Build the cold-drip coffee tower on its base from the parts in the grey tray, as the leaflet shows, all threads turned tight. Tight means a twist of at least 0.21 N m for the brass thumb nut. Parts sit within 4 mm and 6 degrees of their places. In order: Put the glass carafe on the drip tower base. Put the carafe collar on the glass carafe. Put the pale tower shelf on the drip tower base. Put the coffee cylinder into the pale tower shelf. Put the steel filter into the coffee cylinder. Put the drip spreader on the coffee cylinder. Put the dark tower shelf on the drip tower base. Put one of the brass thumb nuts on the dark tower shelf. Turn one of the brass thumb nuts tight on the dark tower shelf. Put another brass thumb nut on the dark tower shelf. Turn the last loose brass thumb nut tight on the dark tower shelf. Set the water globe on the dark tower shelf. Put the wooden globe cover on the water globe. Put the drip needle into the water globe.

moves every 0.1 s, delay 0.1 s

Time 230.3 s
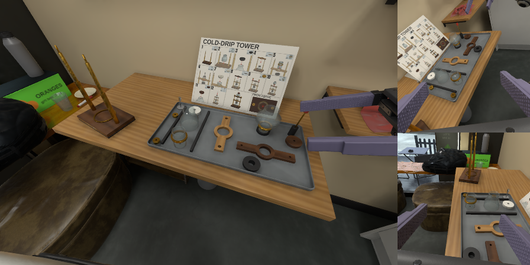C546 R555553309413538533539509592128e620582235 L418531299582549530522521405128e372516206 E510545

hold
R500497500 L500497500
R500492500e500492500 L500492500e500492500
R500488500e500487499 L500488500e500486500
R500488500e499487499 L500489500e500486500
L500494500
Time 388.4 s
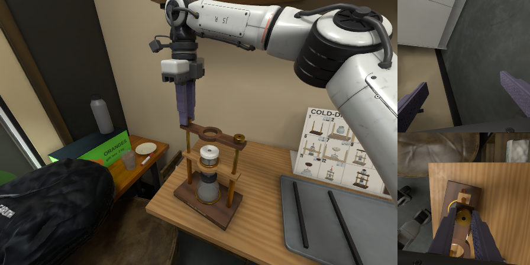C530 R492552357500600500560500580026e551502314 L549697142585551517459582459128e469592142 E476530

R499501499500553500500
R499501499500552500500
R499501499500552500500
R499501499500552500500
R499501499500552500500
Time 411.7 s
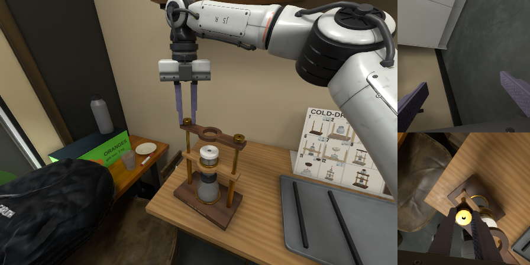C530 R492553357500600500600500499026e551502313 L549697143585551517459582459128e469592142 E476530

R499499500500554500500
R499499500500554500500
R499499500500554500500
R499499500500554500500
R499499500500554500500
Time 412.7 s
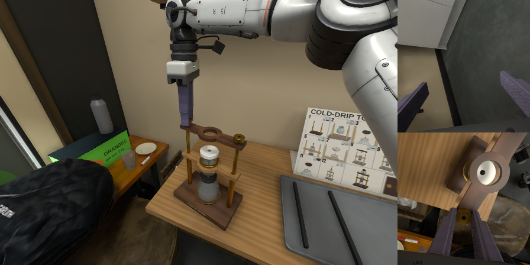C530 R492553357500600500475500403026e548495308 L549697142585551517459582459128e469592142 E476530

hold
R499499499500499500511
hold
hold
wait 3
R501500501500496500500
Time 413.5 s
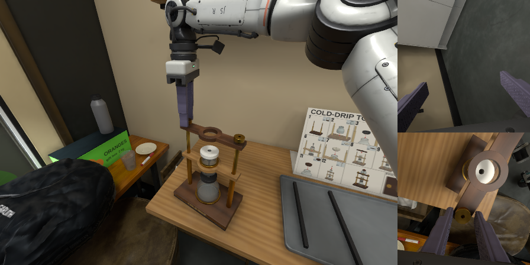C530 R491553356500600500475500403037e548495308 L549697143585550517459582460128e469592142 E476530

R500500501500478500500
R500500500500457500500
R501501500500448500500
R501501500500446500500
R500500500500446500500
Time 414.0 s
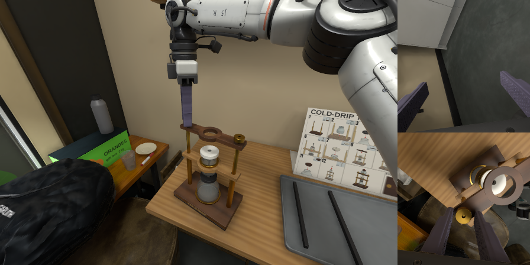C530 R492553357500600500527500404037e549497310 L549697143585550517459582460128e469592142 E476530

R500500500500446500500
R500500500500446500500
R500500500500446500500
R499500500501446500500e500503502
R500500500501446500500
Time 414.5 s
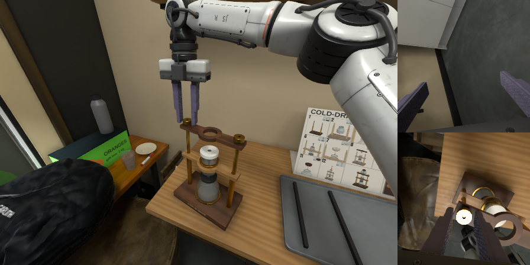C530 R492553357500600500596500473037e551501313 L549697143585551517459582460128e469592142 E476530

R500500500500446500500
R500500500500446500500
R500500500500446500500
R500500500500446500500
R500500500500446499500
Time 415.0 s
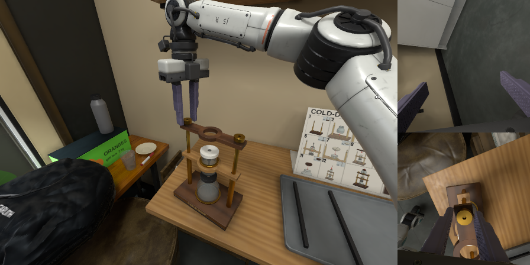C530 R491552357500600500579500561037e551503314 L549697142585550517459582460128e469592142 E476530

R500500500500446499500e499502502
R500501500500446500500
R500500500500446500500
R500500500500446500500
R500500500499446500500
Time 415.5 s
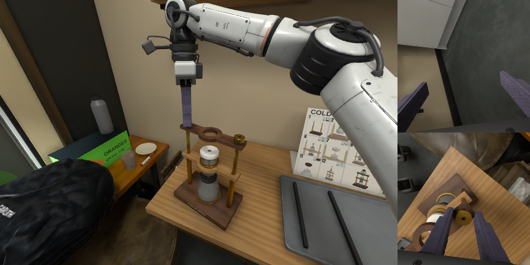C530 R492553357500600501480499598037e552506316 L549697142585551517459582459128e469593142 E476530

R500500500499446500500
R500500500500446500500
R500501500500446500500e499501500
R500500500500446499500
R500499500501446500500
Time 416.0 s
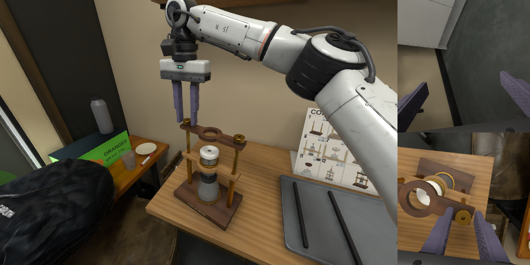C530 R492553357500600500406500534037e551509317 L549697143585551517459582459128e469592142 E476530

R500500500500446500500
R501500500500446500500
R500500500500450500500
R499500500500468500500
hold
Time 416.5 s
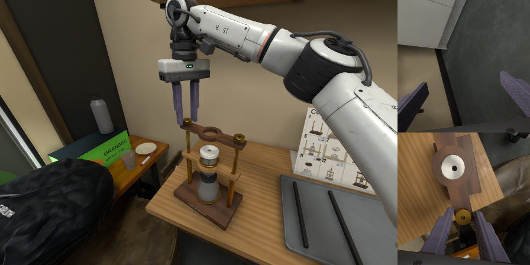C530 R492553357500600500416500446037e551511318 L549697142585550517459582459128e469592142 E476530

R500500500
R501500500500500500463
hold
R500500500
hold
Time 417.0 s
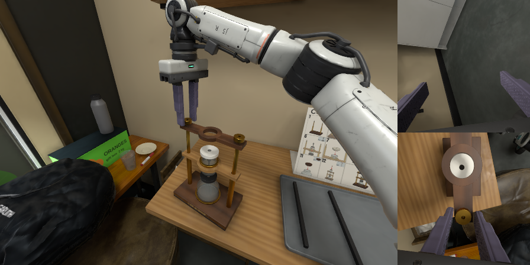C530 R492553357500600500428500431037e551511318 L549697143585551517459582460128e469592142 E476530

hold
hold
R499500499500504500500
R499500499500523500500
R499500499500543500500
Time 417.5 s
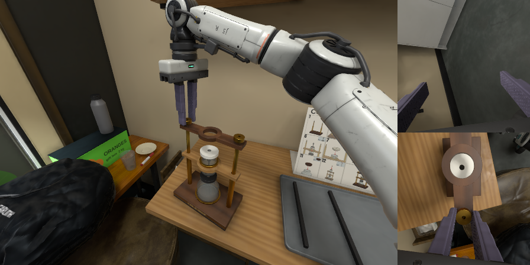C530 R492553357500600500426500433026e551511318 L549697142585551517459582459128e469592142 E476530

R499500499500552500500
R499500499500554500500e500493497
R499500499500555500500
R499500499500554500500
R499500499500554500500
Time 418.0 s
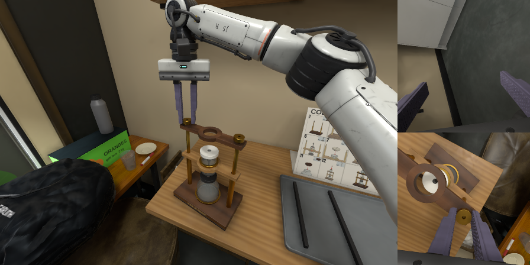C530 R492553357500600500402500519026e551509317 L549697142585551517459582459128e469592142 E476530

R499500499500554500500
R499500499500554500500
R499500499500554500500
R499500499500554501500e501493497
R499500499500554501500
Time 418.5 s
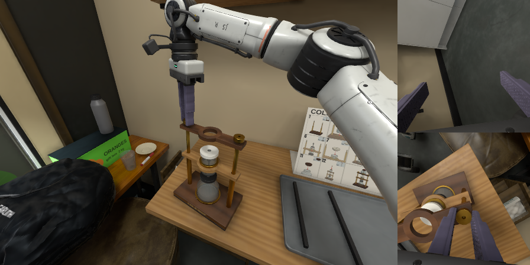C530 R492553357501600500464500593026e551507316 L549697142585551517459582459128e469592142 E476530

R498500499500554500500
R498500499500554500500
R499500500500554500500
R499500500500554500500
R499500500501554500500e500492495
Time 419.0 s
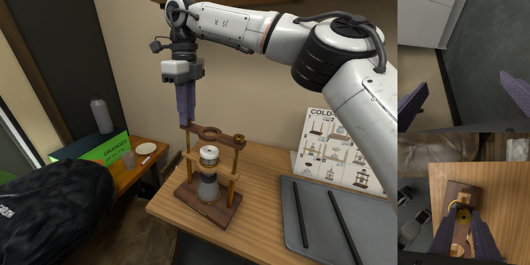C530 R492553357500600500561500579026e551504315 L549697143585551517459582459128e469592142 E476530

R499500500501554500500
R499500500500554500500
R499500500500554500500
R499499500500554500500
R499499500500554500500
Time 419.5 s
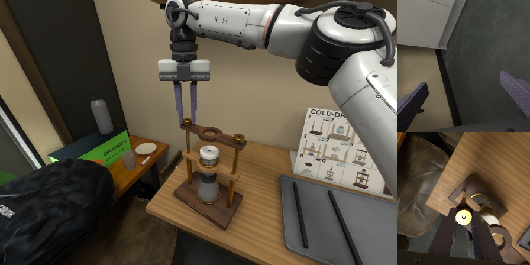C530 R492553357500600500599500489026e550501313 L549697143585551517459582460128e469592142 E476530

R499499500500554500500e497492494
R499499500500555500500
R499499500501555500500
R500500500500551500500
R500500500500533500500
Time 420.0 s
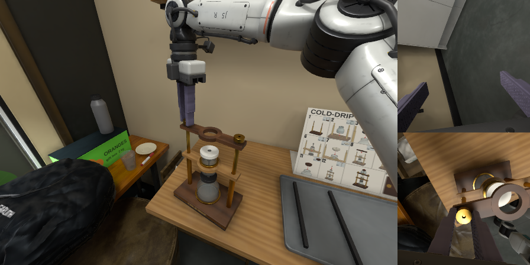C530 R491553357500600500553500415027e550498310 L549697143585551517459582460128e469592142 E476530

hold
hold
hold
R501500500500501500510
hold
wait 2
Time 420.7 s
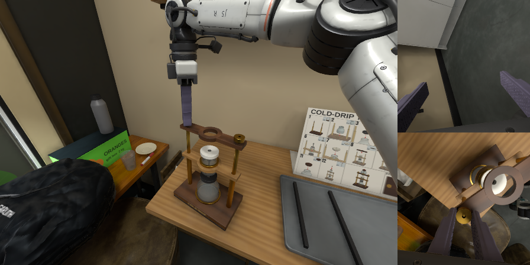C530 R491553357500600500516500401027e550497310 L549697142585550517459582459128e469592142 E476530

hold
hold
R499500500500488500500
R499500500500468500500
R500500500500454499500
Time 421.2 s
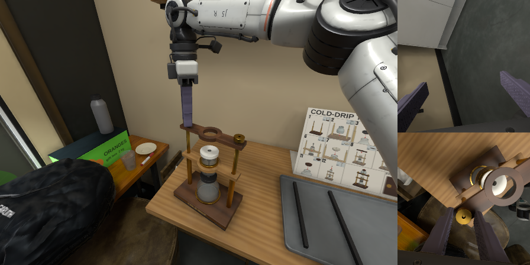C530 R491553357500600500523500403037e550497310 L549697143585551517459582460128e469592142 E476530

R501500500500449500500
R500500500500449500500e502504503
R500500500500449500500
R499500500500449500500
R500500500500449500500
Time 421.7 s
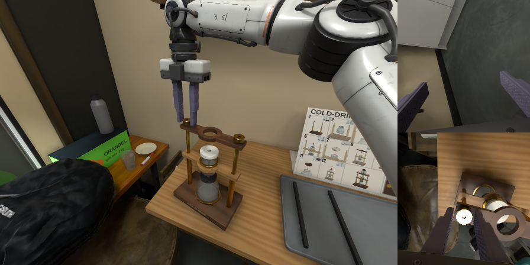C530 R491553357500600500592500460037e550500312 L549697143585551517459582460128e469592142 E476530

R500500500500449500500
R500500500500449500500
R500500500500449500500
R500500500500449500500e500503502
R500500500500449500500
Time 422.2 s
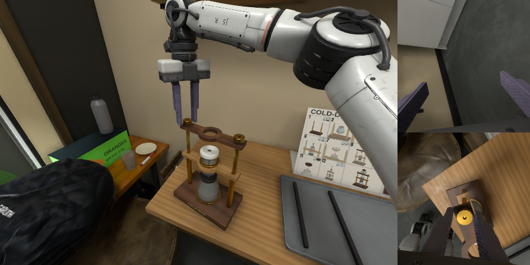C530 R491553357500600500585500552037e551504314 L549697143585550517459582460128e469592142 E476530

R500500500500449500500
R500501500500461500500
R500500500500481500500
hold
hold
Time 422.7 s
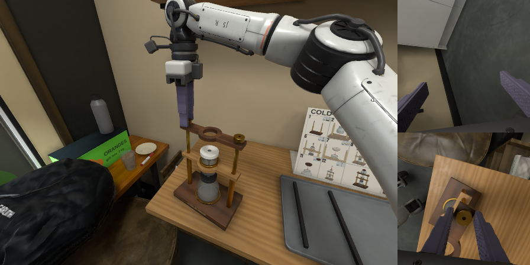C530 R491553357500600500527500596037e551505315 L549697142585551517459582459128e469592142 E476530

R500500500500501500463
hold
hold
hold
hold
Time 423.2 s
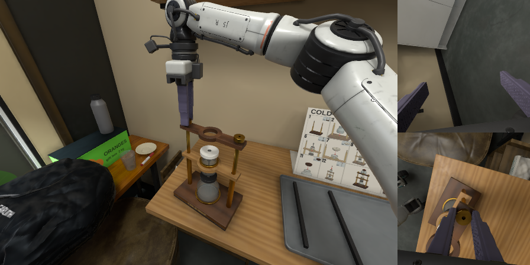C530 R492553357500600500527500596027e551505315 L549697142585551517459582459128e469592142 E476530

hold
R500500499500511500500
R500500499500532500500
R500500499500548500500
R499500499500552500500e498492495
R499500499500542500500
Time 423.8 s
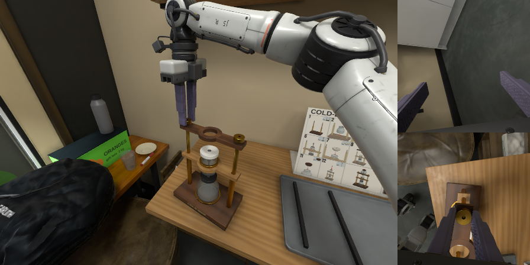C530 R492553357500600500570500571027e551504315 L549697142585551517459582459128e469592142 E476530

R499500499500521500500
hold
hold
R499500499500501500513
hold
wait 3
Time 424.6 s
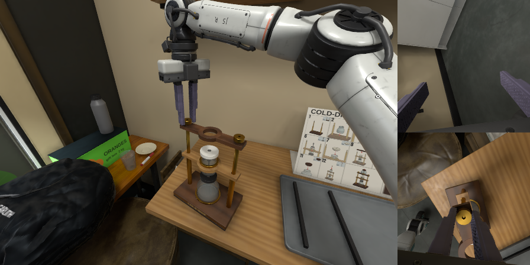C530 R492553357500600500587500549026e551502314 L549697142585551517459582459128e469592142 E476530

hold
hold
R500500501
hold
hold
hold
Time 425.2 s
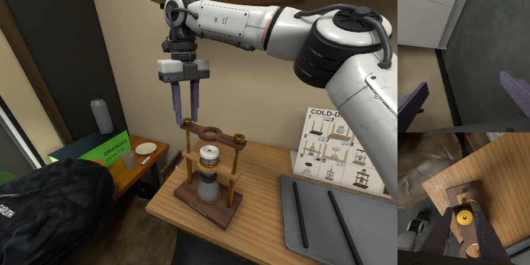C530 R491553357500600500587500549039e551503314 L549697143585551517459582460128e469592142 E476530

R500487500
R502476502501500501500
R510480512506503504500
R520494525512506506500
R530508534514507507500
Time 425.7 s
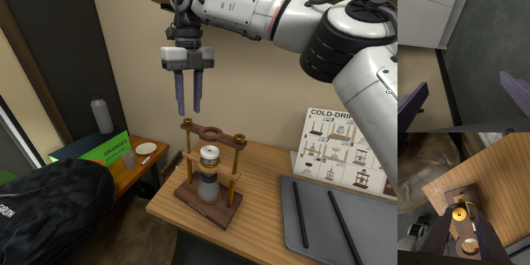C530 R495546361497600507589500546039e552500313 L550697143585550517459582460128e469592142 E476530

R534517538513507507540
R535523539512507506540
R534525538512506505540
R534527536511505504540
R533527534510505503540e530515498
